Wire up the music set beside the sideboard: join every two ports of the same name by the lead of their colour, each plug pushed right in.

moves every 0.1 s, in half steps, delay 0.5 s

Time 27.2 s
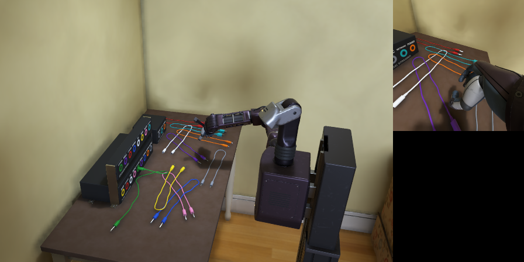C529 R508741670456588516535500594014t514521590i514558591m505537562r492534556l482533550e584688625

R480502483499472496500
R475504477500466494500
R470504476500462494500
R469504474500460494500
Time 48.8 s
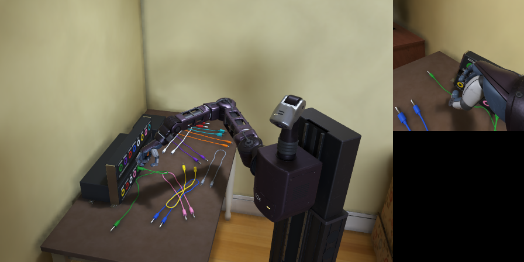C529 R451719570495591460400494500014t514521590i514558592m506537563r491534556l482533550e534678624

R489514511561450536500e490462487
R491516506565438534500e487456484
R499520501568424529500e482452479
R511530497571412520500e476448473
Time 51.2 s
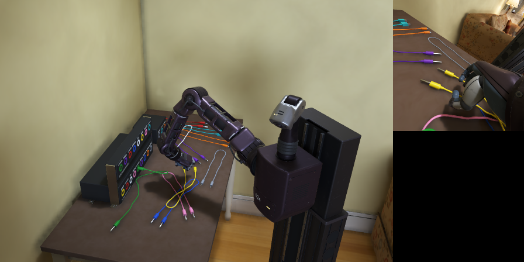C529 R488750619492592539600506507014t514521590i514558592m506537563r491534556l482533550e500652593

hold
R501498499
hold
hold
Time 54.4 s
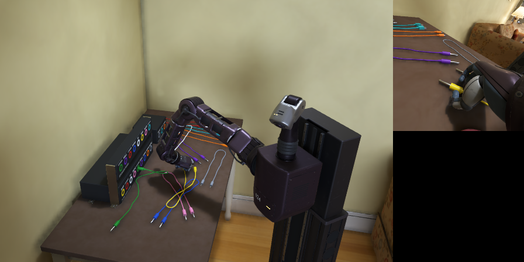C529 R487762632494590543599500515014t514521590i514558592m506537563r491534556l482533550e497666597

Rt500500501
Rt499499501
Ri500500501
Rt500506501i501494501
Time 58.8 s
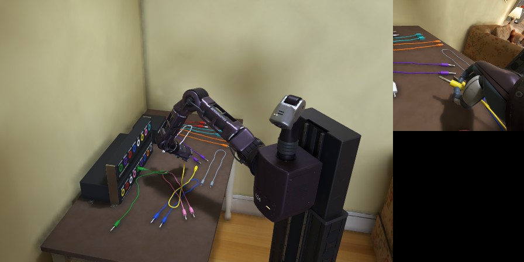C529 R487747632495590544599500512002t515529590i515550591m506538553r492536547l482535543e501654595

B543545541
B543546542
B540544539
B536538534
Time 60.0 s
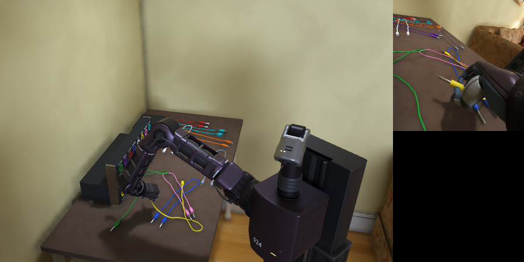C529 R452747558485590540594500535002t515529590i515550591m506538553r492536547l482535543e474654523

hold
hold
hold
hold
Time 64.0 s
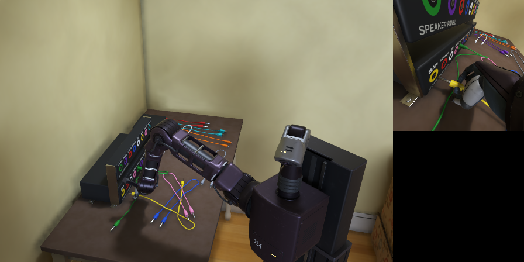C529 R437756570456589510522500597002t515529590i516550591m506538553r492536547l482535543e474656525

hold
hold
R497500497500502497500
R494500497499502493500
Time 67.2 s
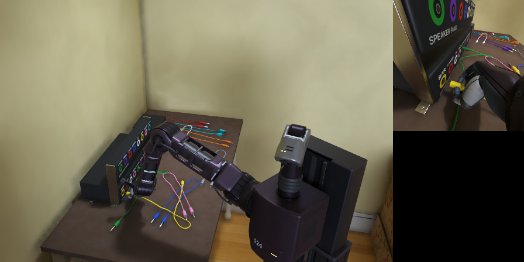C529 R431755571445582516527500596002t515529590i515550592m506538553r492536547l482535543e474659526

R476500498500506500500
R476500498500506500500t506525482
R477500497500508500500i506475480
R479500496501510501500
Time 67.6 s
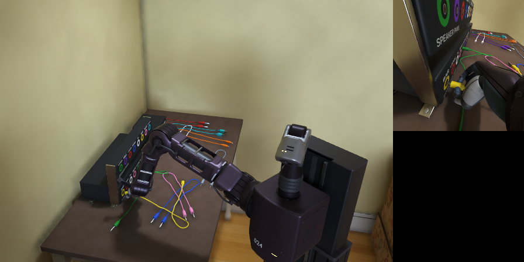C529 R428755571446582518532500595002t513530590i515551592m506538553r492536547l482535543e473661525

R479500496501510501500
R480498497501502501500
R482498498500492500500
R483498500500486500500
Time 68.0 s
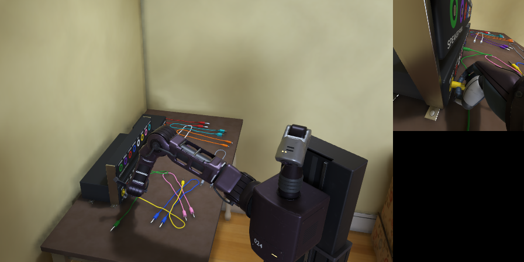C529 R426755572447582521536500593001t512531589i515551592m506538553r492536547l482535543e471662524

R484500501500484500500
R487502499
R490502496501498501500
R492500494
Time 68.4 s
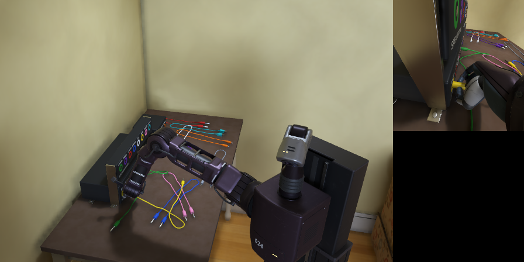C529 R425755572448582524541500591001t510532589i515552592m506538553r492536547l482535543e471664523

hold
hold
hold
hold
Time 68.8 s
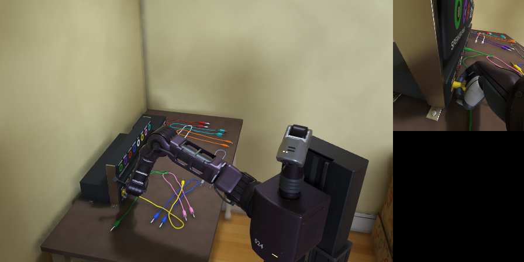C529 R425755572446582519534500594001t509532589i515552592m506538553r492536547l482535543e471663524

hold
hold
hold
hold
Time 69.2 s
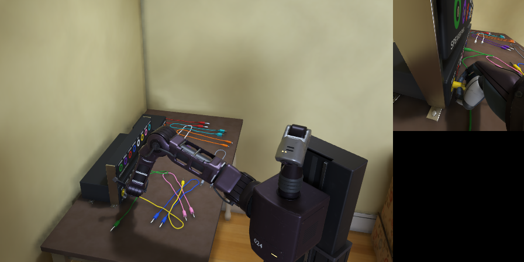C529 R425755572446582520535499594000t510532589i515552592m506538553r492536547l482535543e471663524

hold
hold
hold
hold
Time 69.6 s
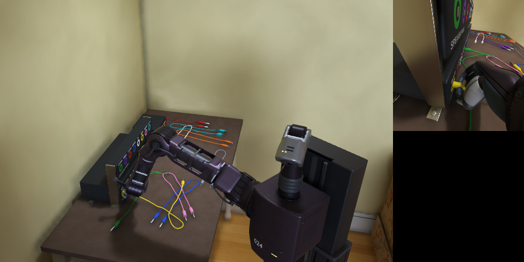C529 R425755572446582520534500594000t510532589i515552592m506538553r492536547l482535543e471663524

R499502496t509522485i506475481
R503502494t506511494i503485490m500499503r500500502l500500501
R506502494t505497500i500499497m500500505r500497505l501498505
Rt504489502i499506499m500499507r500498507l501497505
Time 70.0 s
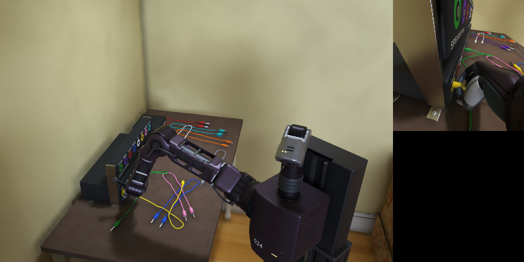C529 R425755572446582520534500594000t510532589i515552592m506538553r492536547l482535543e471663524

Rt503488503i498507500m500499506r500499507l501499505
R503498494t501491501i499506500l500500503
R509482494t500497499i500502500r499500504
R518462493499500499500t500500499m500500501l500500501
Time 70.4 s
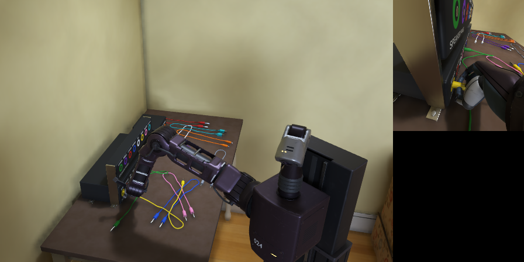C529 R425755572446582520534499594001t511532589i515552592m506538554r492536547l481535543e471662524

R545450486499500496500i500499500r500500501e518450490
R572450479497500491500r500500499e524442487
R592460476496500487500e530442490
R598468474494502486500e533448496
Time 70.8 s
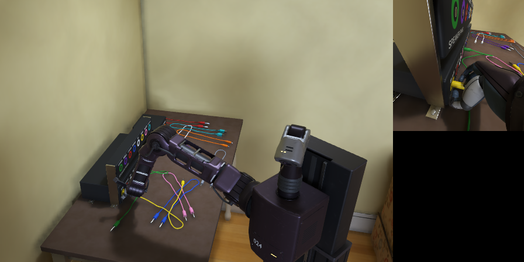C529 R426755571446582520534500594014t515520591i514558591m506536561r492534555l482533549e471662524

R585478478496502487500r500500499
R561484482496500490500
R531494489499500493500
R513500493
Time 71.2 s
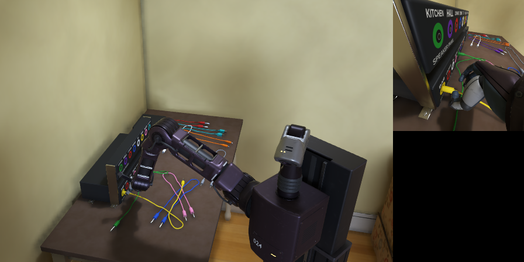C529 R434746570448583519534500594014t514520590i514558591m506536562r492534557l482533550e475651520

hold
hold
hold
hold
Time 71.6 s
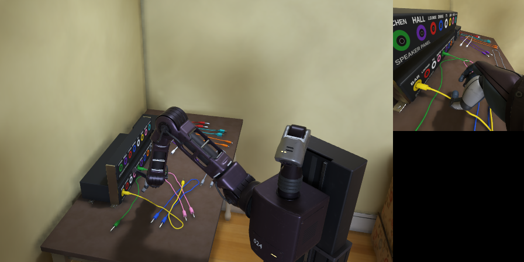C529 R450741566454587516534500594014t515520590i514558591m506536562r491534556l482533550e481641518

B501501497
B505505485
B512512467
B518518450
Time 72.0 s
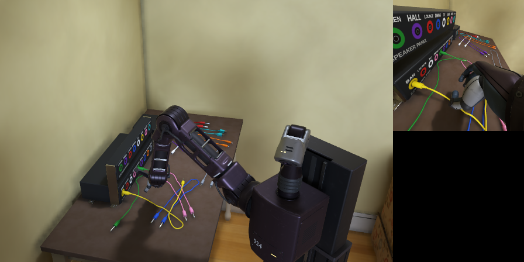C529 R452741566456588516534500594014t515521590i514558591m506536562r491534556l482533550e481641517

B522521441
B522521440
B519518447
B513513461
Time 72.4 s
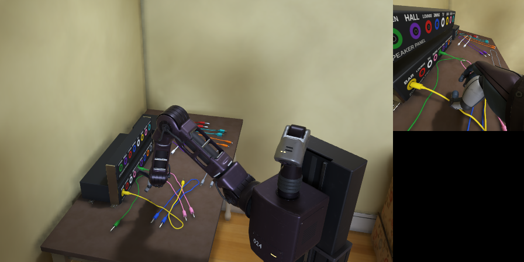C529 R453741567456588517536500593014t515521590i514558591m506536562r491534556l482533550e481641517

B506506481
hold
hold
hold
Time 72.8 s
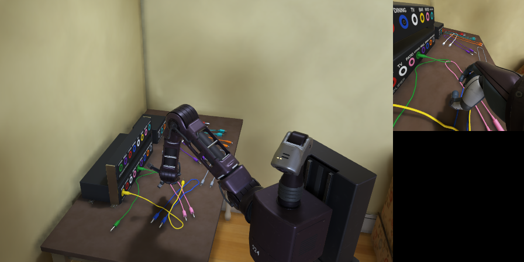C529 R468740573459588524550500587014t515521590i514558591m506536562r491534556l482533550e489641520

hold
hold
hold
hold
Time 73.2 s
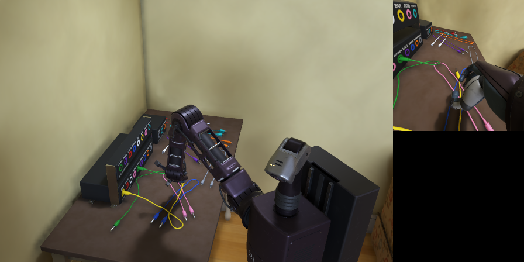C529 R475741575461588527556499583014t515521590i514558591m506536562r491534556l482533550e492641523

hold
hold
R500500497
R503496503501508504500
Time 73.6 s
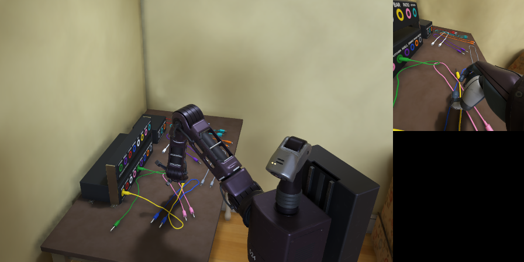C529 R475741576461588527556500583014t515521590i514558591m506536562r491534556l482533550e493641523

R510492510500520511500
R517486520501534521500
R527482527503548528500e530500530
R537480531503564537500e538500536
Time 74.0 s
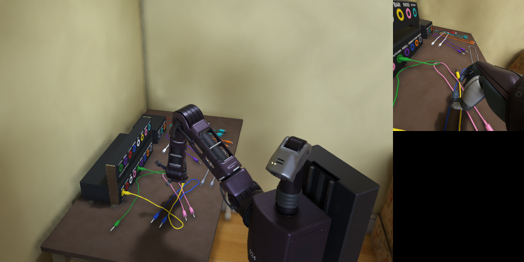C529 R475741576461588527556500583014t515521590i514558591m506536562r491534556l482533550e492641522

R548482534500578542500e544500538
R559484534500590548500e548502540
R569492527498602552500e552504544
R576502515495612555500e558510547
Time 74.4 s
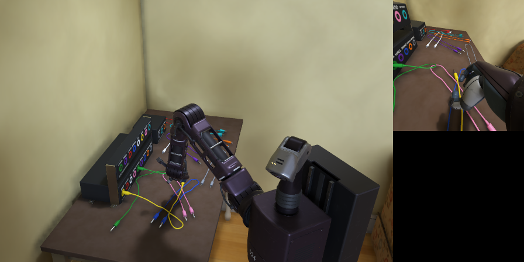C529 R477739578458585532565504576014t515521590i514558591m506536562r491534556l482533550e494640523

R576516500491622557500e561516550
R572528482487630555500e565522551
R561538465481632552500e566530553
R543544449477634548500e566536553
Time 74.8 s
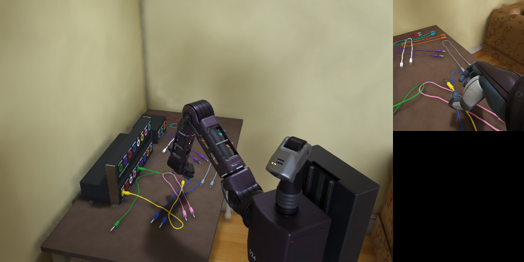C529 R486735586458573553590526536014t515521590i514558591m506536562r491534556l482533550e502639529

R523548438470634544500
R502546431464632538500
R482540428459626535500
R464530432455618531500
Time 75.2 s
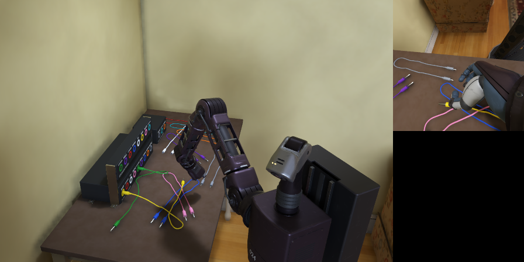C529 R502737588485565575573559464014t515521590i514558591m506536562r491534556l482533550e514639536

R449520437452610528500
R442510447450598524500
R441502457452588520500
R442496470455574517500
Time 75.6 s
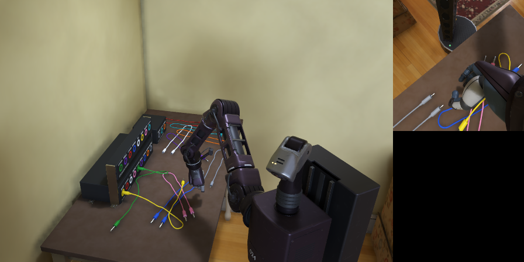C529 R509746577526579555495558419014t515521590i514558591m506536562r491534556l482533550e525645545

R448492479460562514500
R455490486467548513500
R466492489474536508500
R479494493483522506500
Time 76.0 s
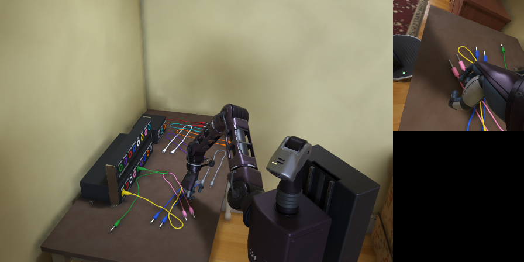C529 R501751564532595503429527435014t515521590i514558591m506536562r491534556l482533550e534653551

R490498496491512503500
hold
R499500496
hold
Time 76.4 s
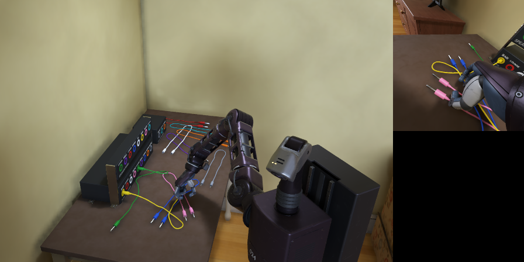C529 R490750559516593466405505468014t515521590i514558591m506536562r491534556l482533550e539660554

hold
hold
hold
hold
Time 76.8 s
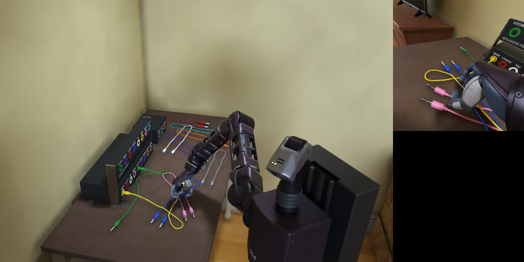C529 R487749558509590457402500479014t515521590i514558591m506536562r491534556l482533550e540662554

hold
hold
hold
hold
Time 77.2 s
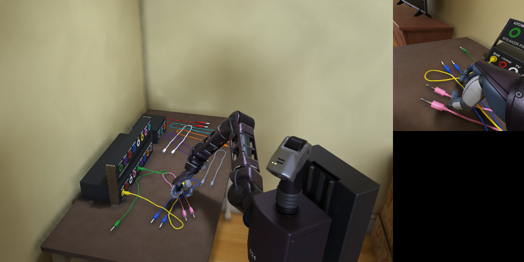C529 R487749558509590457402500479014t515521590i514558591m506536562r491534556l482533550e540662554

hold
hold
hold
hold
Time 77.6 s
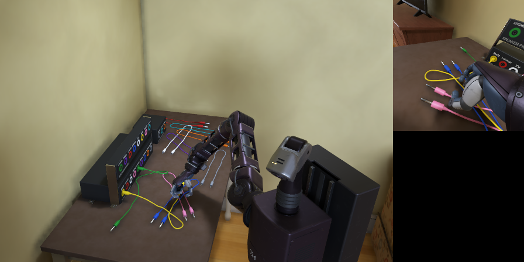C529 R487749558509590457402500479014t515521590i514558591m506536562r491534556l482533550e540662554

hold
hold
hold
hold
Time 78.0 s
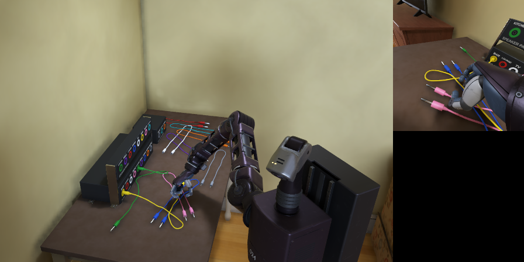C529 R487749558509590457402500479014t515521590i514558591m506536562r491534556l482533550e540662554

R500504486501500493500
R502510473504500484500
R500516460506500477500
R500522458506500475500
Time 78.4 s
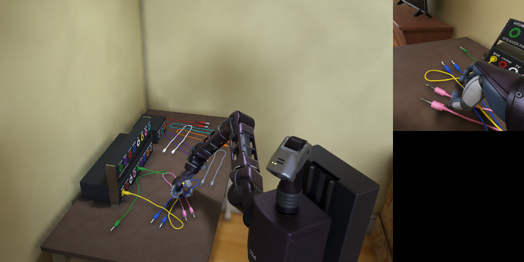C529 R487749558509590457402500479014t515521590i514558591m506536562r491534556l482533550e540662554

R500532460504500476500
R500542469503500480500
R500548480503500489500
R499546490
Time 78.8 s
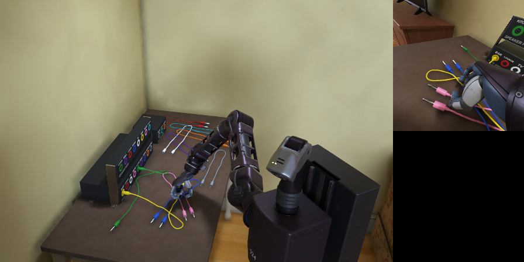C529 R487750556513590458402504479014t515521590i514558591m506536562r491534556l482533550e539660554

R492534494501500499500
R484522493
R480510491500500503500
R484504493500500506500
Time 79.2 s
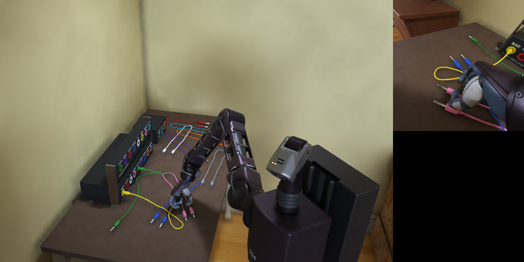C529 R488756549527588461404520479014t515521590i514558591m506536562r491534556l482533550e530658553

R492502497500500508500
R497502497499502510500t499501500
R497502497499500510500i500501501
R499502496497500508500
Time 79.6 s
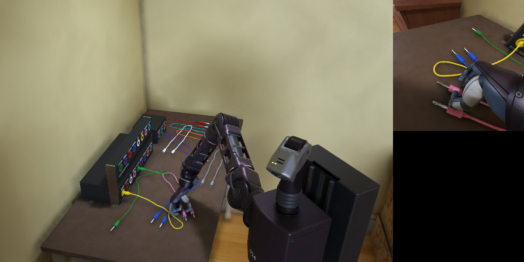C529 R487763548529587461405523479014t515520590i514558591m506536562r491534556l482533550e526663554

R499502496497500508500
R499502496499500510500
R500502497499500510500
R500502497499500510500
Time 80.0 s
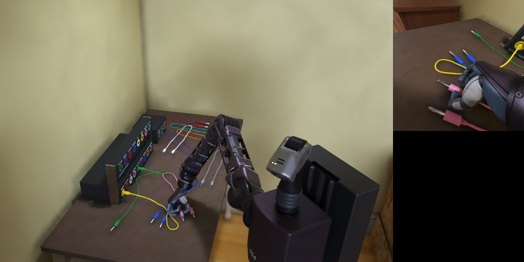C529 R485763548525589461404518479014t515520590i514558591m506536562r491534556l482533550e528665555

R500502497499500510500
R500502497499500510500
R499502496497500508500
R499502496497500508500
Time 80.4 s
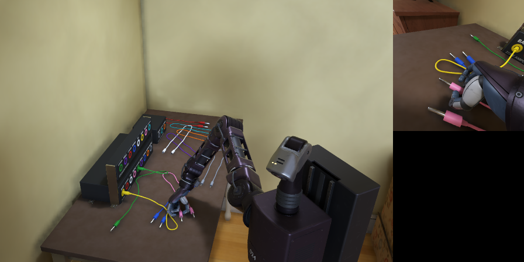C529 R484763547519589459403511479013t514521590i514558592m506536562r491534556l482533550e531667556

Ri499500500
hold
hold
Rt501500500
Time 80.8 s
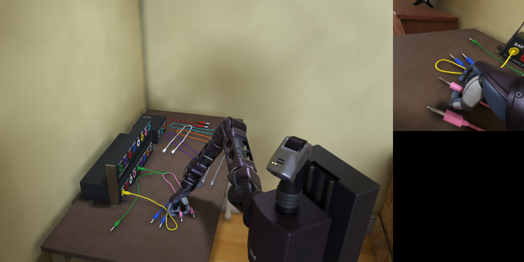C529 R484764548513590458402504479013t514521590i514558592m506536562r491534556l482533550e534669556

hold
hold
hold
hold
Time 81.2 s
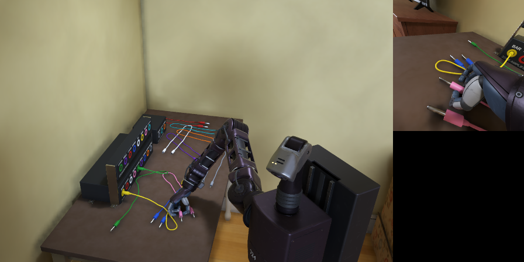C529 R484764547509590457402500479013t514521590i514558592m506536562r491534556l482533550e536670557

hold
R500500497500504500500t500505500i500495500
R501500499500506500500i501495500
R503500500500508500500i501495500
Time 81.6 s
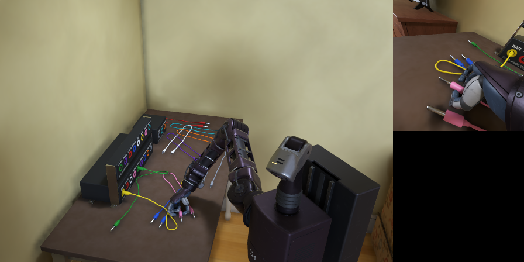C529 R484764547510590457402500479013t515521590i514558592m506536562r491534556l482533550e536670557

R503500500500508500500t500498500i501495500
R504502499500510500500t499497500i500495500
R503502497500508500500t500501499i500498499
Rt501507497i501495497m500500498r500500498l500500498
